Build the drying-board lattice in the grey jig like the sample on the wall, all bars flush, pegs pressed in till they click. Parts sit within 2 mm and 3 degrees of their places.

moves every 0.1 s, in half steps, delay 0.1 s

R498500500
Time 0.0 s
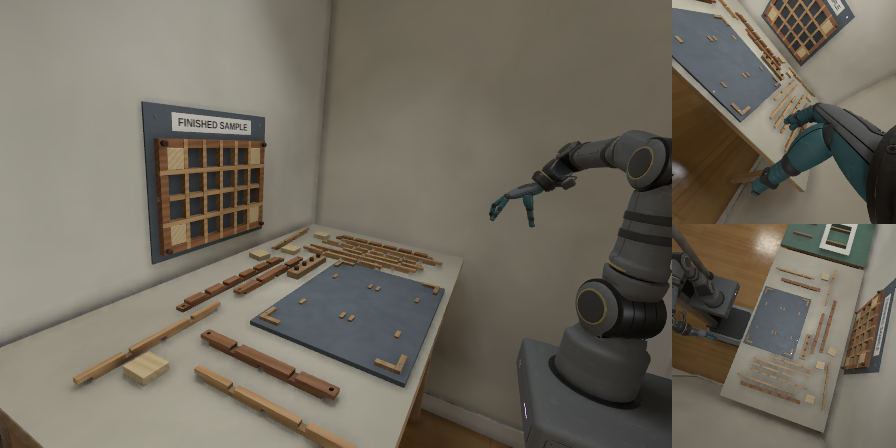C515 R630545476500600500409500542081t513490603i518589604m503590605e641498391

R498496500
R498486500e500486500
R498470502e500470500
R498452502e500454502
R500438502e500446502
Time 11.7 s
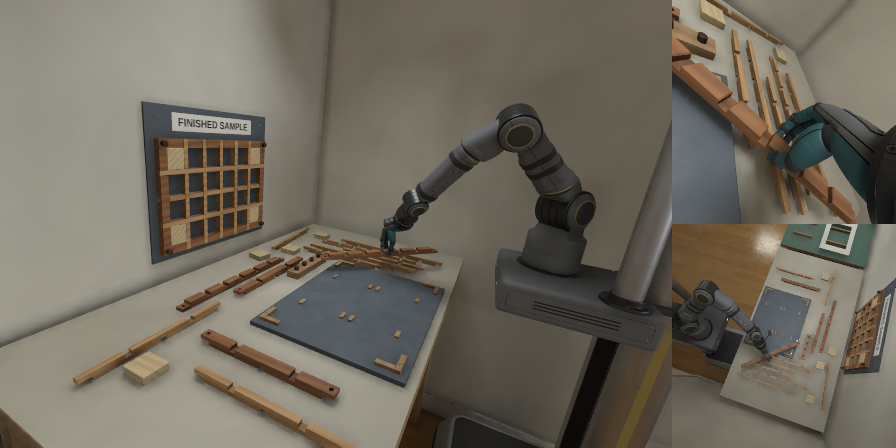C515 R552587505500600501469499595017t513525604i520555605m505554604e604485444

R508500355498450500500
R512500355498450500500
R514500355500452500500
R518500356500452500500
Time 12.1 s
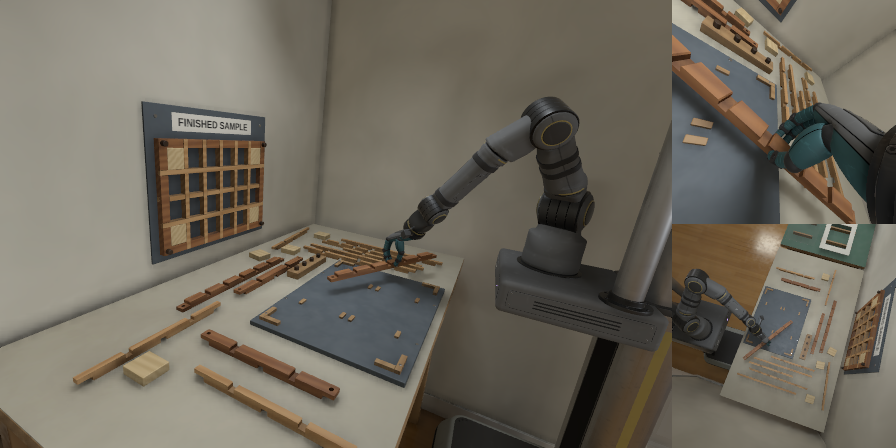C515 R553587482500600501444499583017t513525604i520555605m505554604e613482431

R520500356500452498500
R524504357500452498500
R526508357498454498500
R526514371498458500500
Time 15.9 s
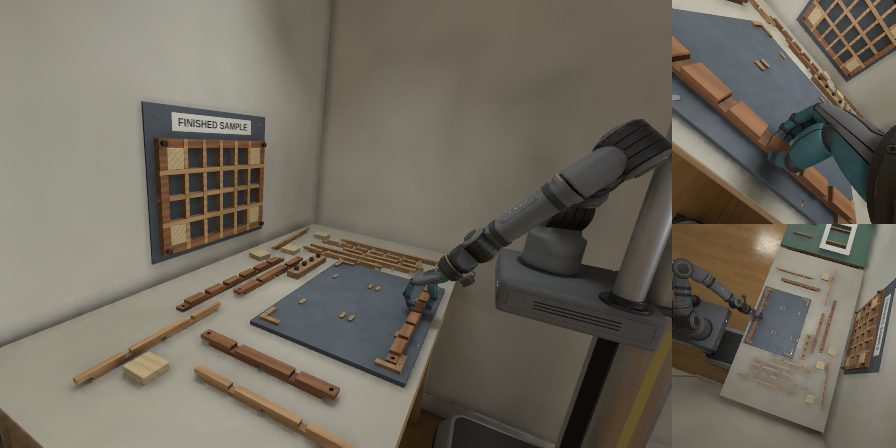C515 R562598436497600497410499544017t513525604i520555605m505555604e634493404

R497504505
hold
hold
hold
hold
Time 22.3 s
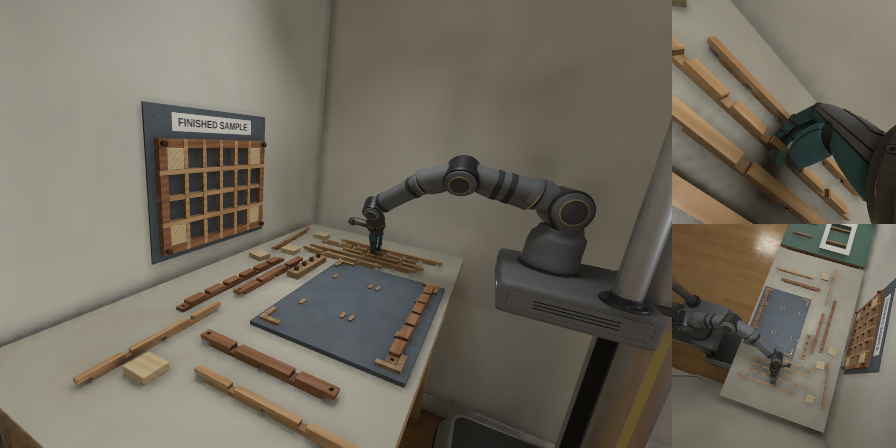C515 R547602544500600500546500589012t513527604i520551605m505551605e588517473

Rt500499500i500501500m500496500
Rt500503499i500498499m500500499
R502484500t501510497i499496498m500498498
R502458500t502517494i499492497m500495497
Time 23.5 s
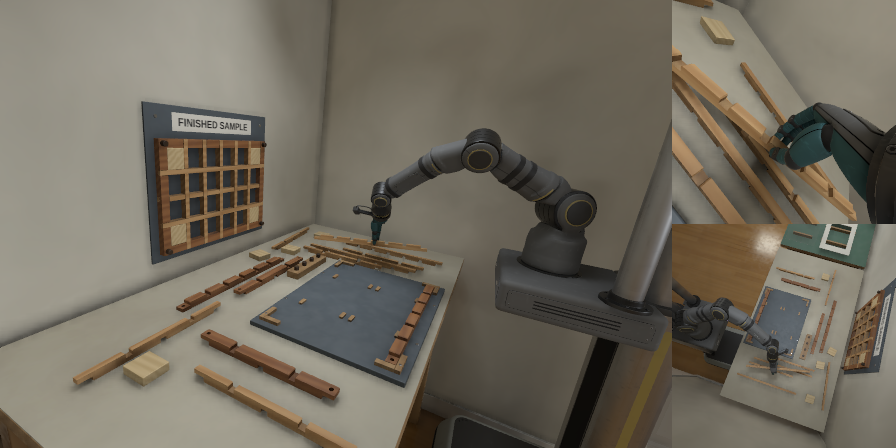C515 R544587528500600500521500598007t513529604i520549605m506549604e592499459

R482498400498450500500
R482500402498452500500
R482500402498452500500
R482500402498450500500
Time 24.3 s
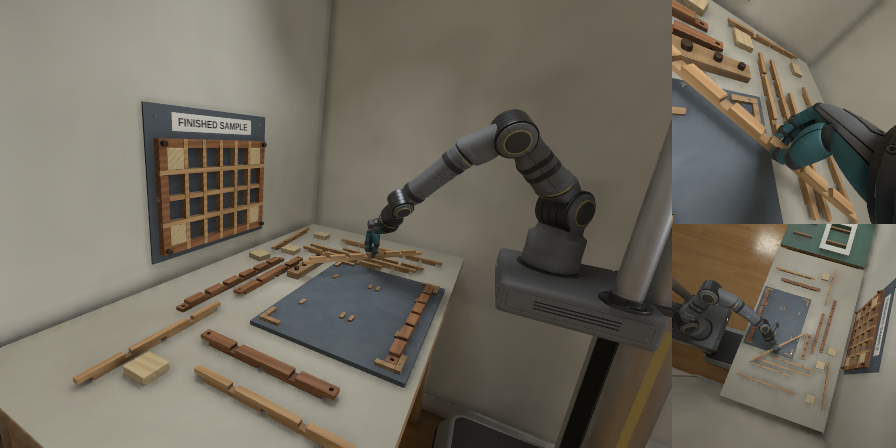C515 R538587496498600499466500594007t513529604i520549605m506549604e601488443

R482498402498450500500
R480498402498450500500
R482500402498452500500
R480500402498452502500
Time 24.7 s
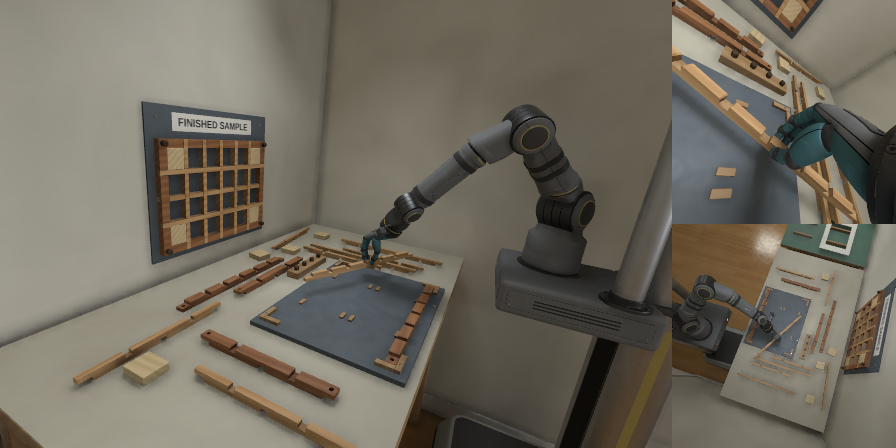C515 R534587479498600499441500581007t513529604i520549605m506549604e605486438

R482504402498450502500
R482508402498450500500
R483516409498454500500
R485522425498462500500
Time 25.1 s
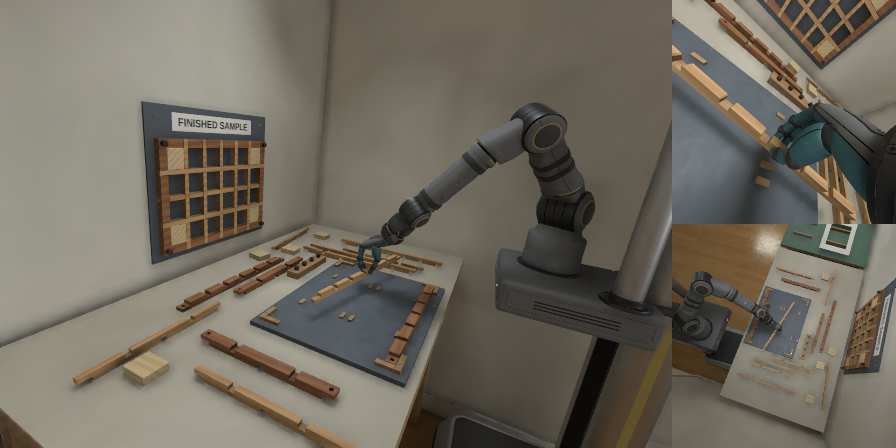C515 R531587463498600498421500562007t513529604i520549605m506549604e607485434

R490528447498472500500
R494526469
R498520484500492500500
hold
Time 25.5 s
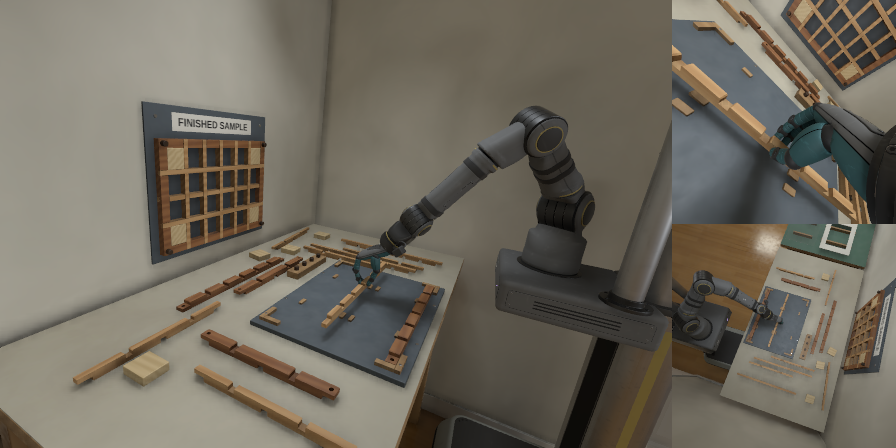C515 R529591453499600497411501546007t513529604i520549605m506549604e606487432

hold
hold
hold
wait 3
R503516504499500508500
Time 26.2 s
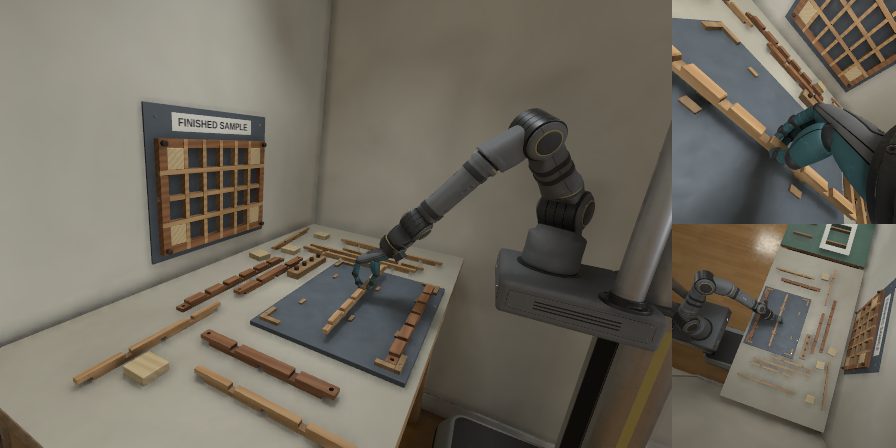C515 R529593452499600497411500545007t513529604i520549605m506549604e606488431

R503530506500500514500
R505530503502500514500
R502520502502500512500
R504508499
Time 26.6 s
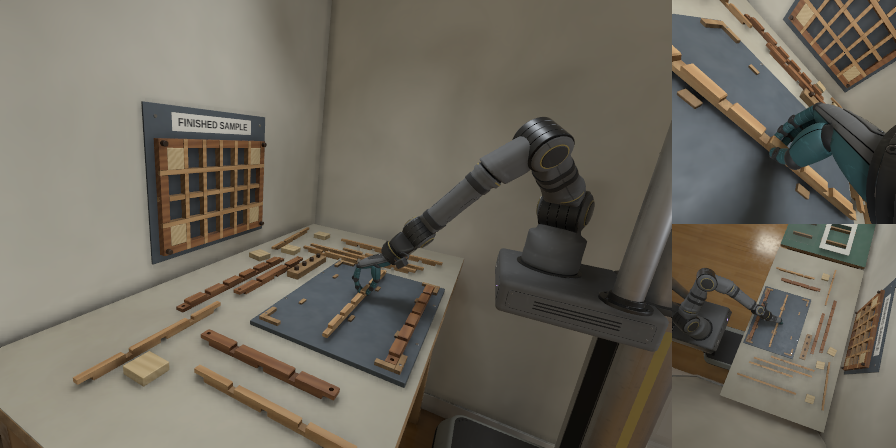C515 R529597452493600497411495545007t513529604i520549605m506549604e606493424

R506504499
R508502499
R510502499
R506504501499500496500
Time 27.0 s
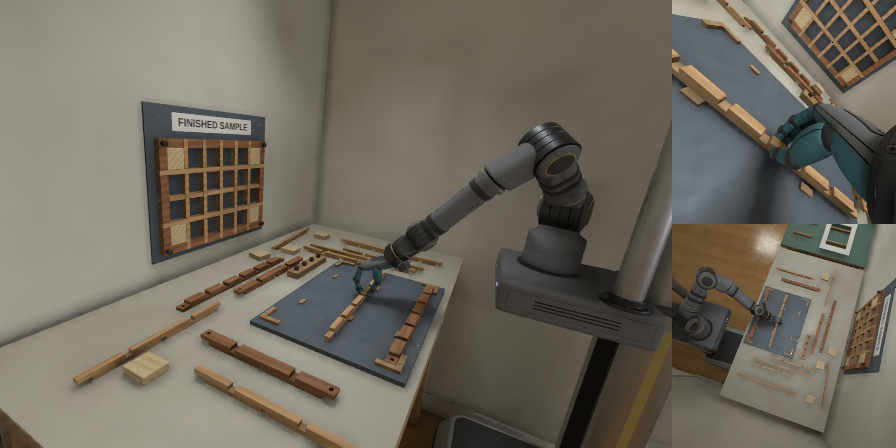C515 R530598452491600498411493545007t513529604i520549605m506549604e607496420

R500504502497500494500
R496506503497500492500
R496506503497500492500
hold
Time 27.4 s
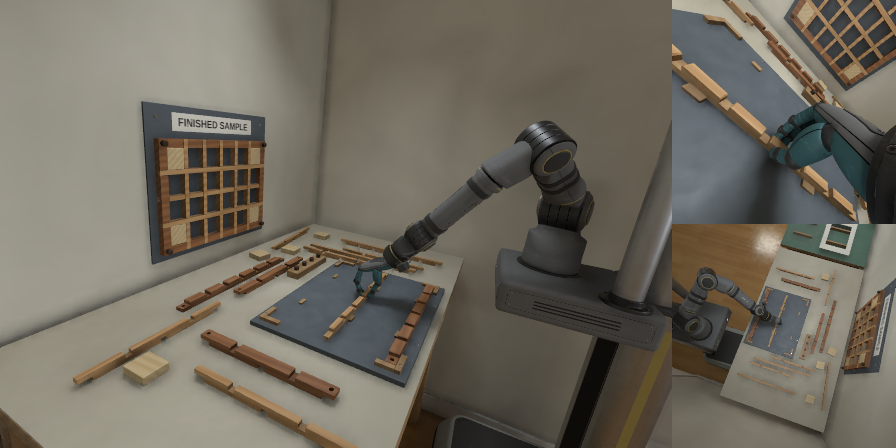C515 R530599452494600497411496545007t513529604i520549605m506549604e606495422

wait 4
Rt503514495m499494498
hold
hold
R500502502498502500500t501507498i500496499m500497499
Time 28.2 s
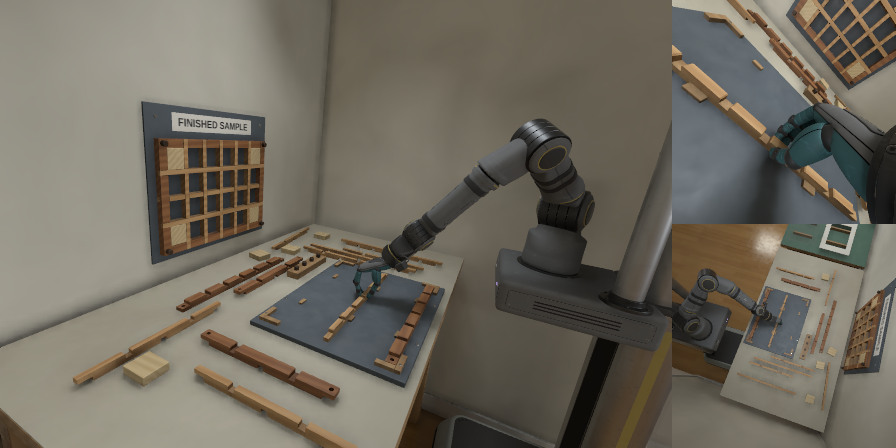C515 R530599452496600496411498545007t513529604i520549605m505549604e605494424

R501504504t499500500i500499500m501500500
Rt500499500i500501500m500501500
R500502502t500499500i499502500m500502500
R500496502t500498500i500503500m500502500
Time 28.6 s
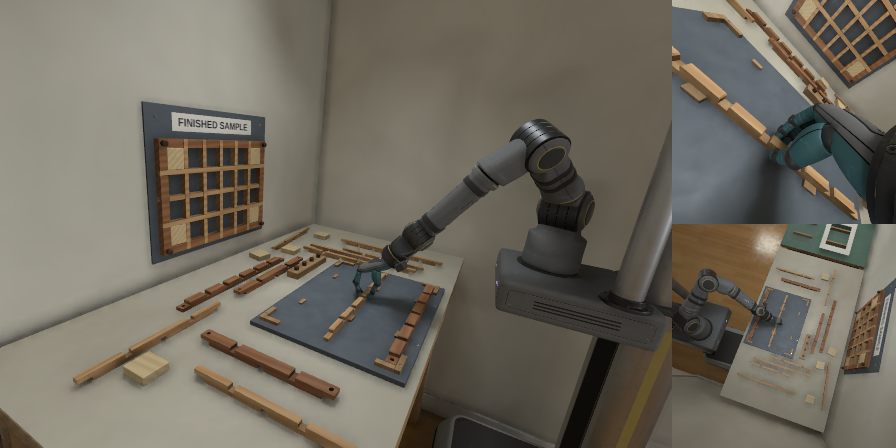C515 R530599452495600495411498546010t513527604i520550605m505550605e605494424

R500490502m500503500
R497472508t500498500i500502500m500502500
R491454520t500498500i500503500m500502500
R475450550500500498500t500492500i500508500m500507500
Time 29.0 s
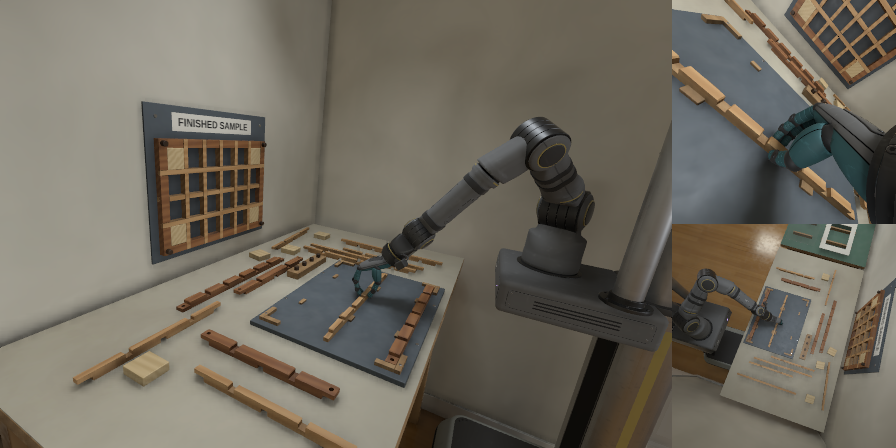C515 R530597452495600495411498546015t512525604i520553605m505553605e605493425

R459458583502500498500t500491500i500510500m500509500
R449472608t500492500
R444482621
R447490627502500500500
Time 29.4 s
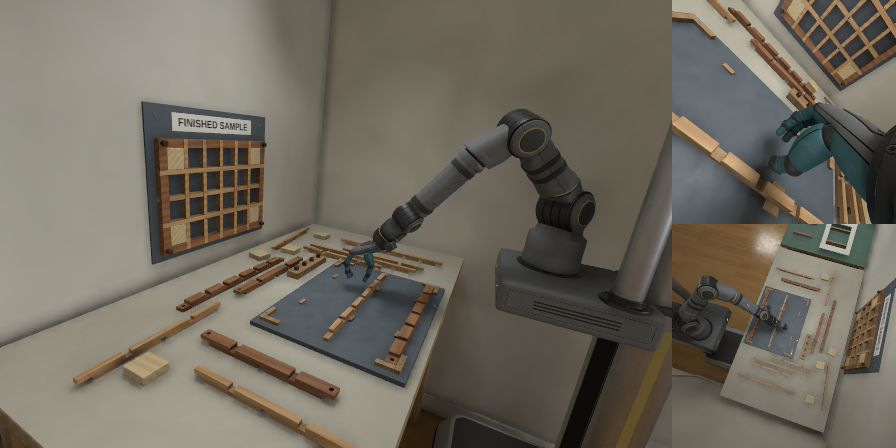C515 R524591464497600496411499546033t512517604i520563605m505562605e603488438

R450494628
R454496630e484526642
R458496633500500498500e494532644
R465496636m500501500e504540639
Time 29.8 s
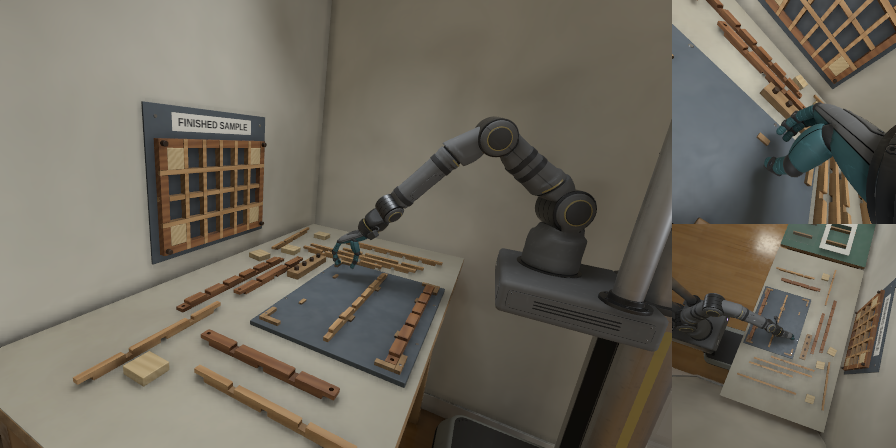C515 R516591484498600497411499546034t512516604i520563605m505562605e598490459

R471496639502500500500e510546626
R479498638502500500500e514552615
R487496639
R497498638502500500500
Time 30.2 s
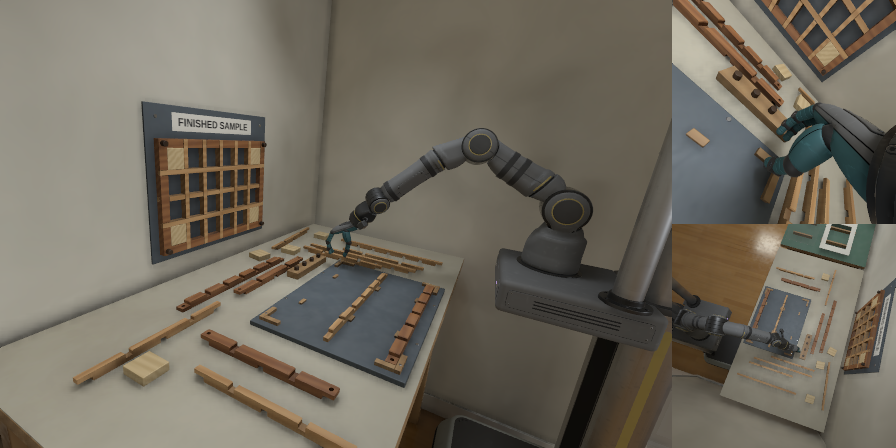C515 R511590506499600498411500546035t512516604i520563605m506563605e598498480

R505498635502498500500
R513498619
R516498599502498500500
R513500565
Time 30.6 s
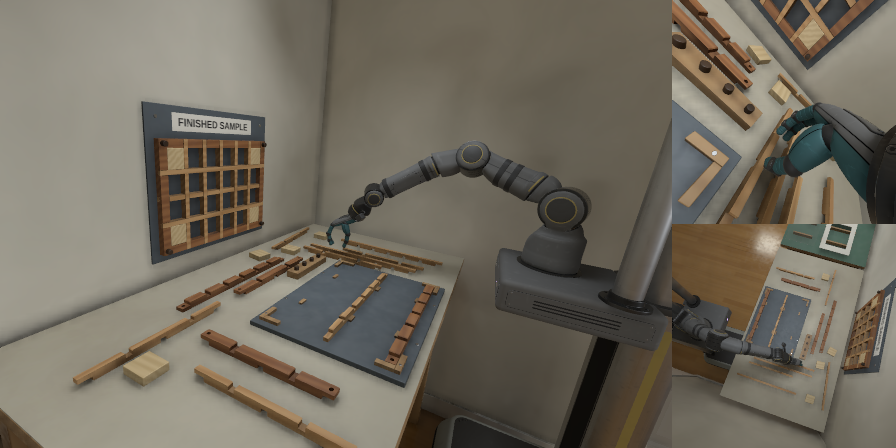C515 R512590527500600499411500545035t512516604i520563605m506563605e602507495

hold
hold
hold
hold
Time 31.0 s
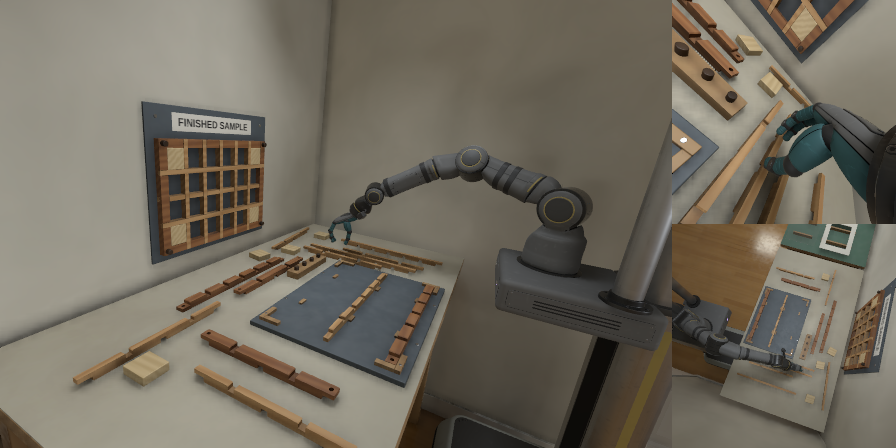C515 R513590533500600500411500545035t512516604i520563605m506563605e604510499

hold
B502505500
B506513500
B511524500
B515533500
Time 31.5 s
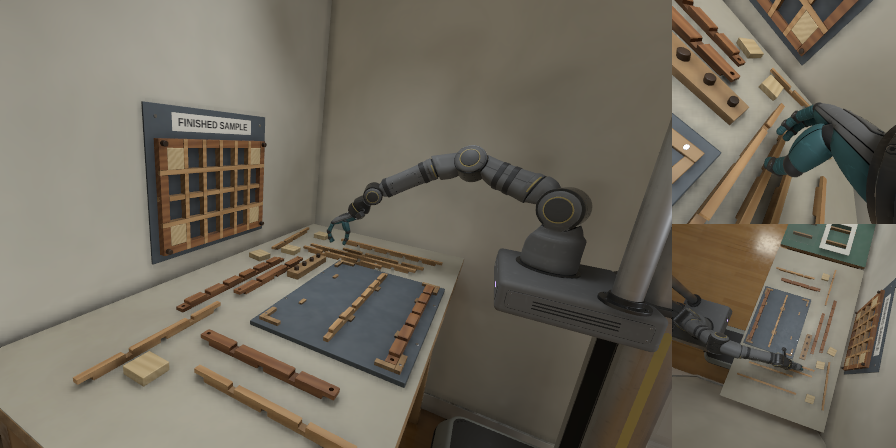C515 R510590531499600500411500545035t512516604i520563605m506563605e602510497

B519542500
B522549500
B524555500
B526559500
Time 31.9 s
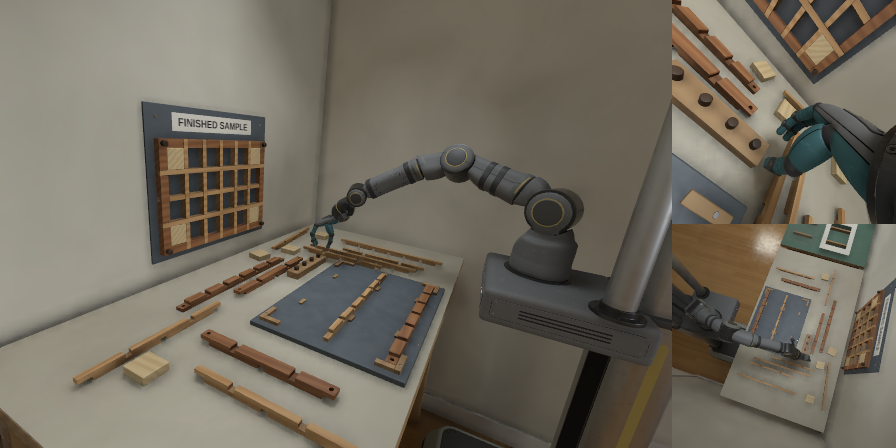C515 R495590518500600500411500545035t512516604i520563605m506563605e588510485

B528562499
B529564499
B528564500
B527561500
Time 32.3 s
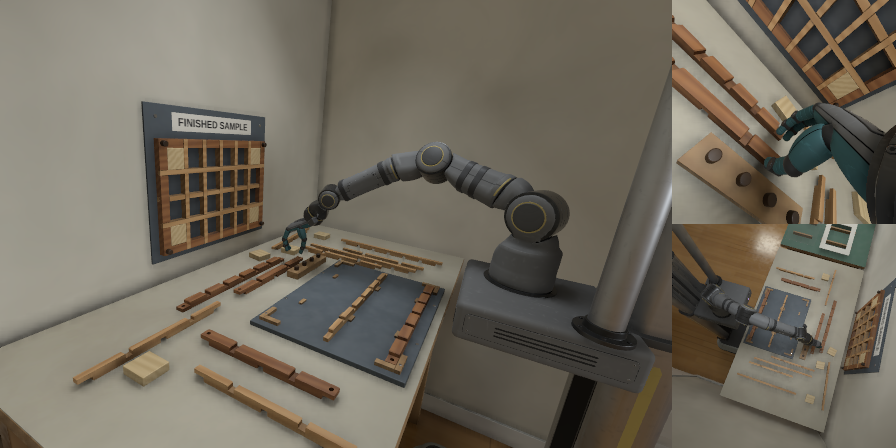C515 R473590499500600500411500545035t512516604i520563605m506563605e567510467

B526557500
B524552500
B520546500
B516538500
